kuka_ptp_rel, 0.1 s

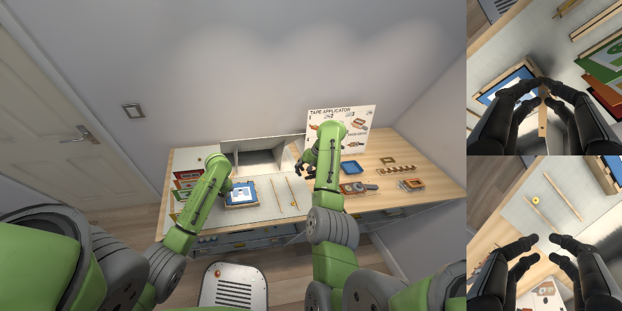R joints 9 -1 77 35 57 -144 -14, 540 -271 176, 0 0 -100, 46 89 0, 15, tips 18 -16 147, 18 15 146, -18 15 146, -18 -15 146. L joints -17 -44 90 59 38 -122 -52, 432 102 112, 13 2 -99, 35 94 7, 1, tips 19 6 147, 18 -12 148, -18 -12 148, -18 8 147. Torso joints 793. Base. Head 7 51. Camera 107 9 784, 63 8 -77, 12 -99 0

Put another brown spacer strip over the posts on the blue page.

R: PTP_REL {A1 0.02, A2 -0.23, A3 0.21, A4 0.10, A5 0.07, A6 -0.07, A7 0.04}
R: GRIP(15.8)
L: PTP_REL {A1 -0.01, A2 4.99, A3 -1.78, A4 -3.01, A5 1.10, A6 -1.36, A7 -6.86}
L: GRIP(0.0)
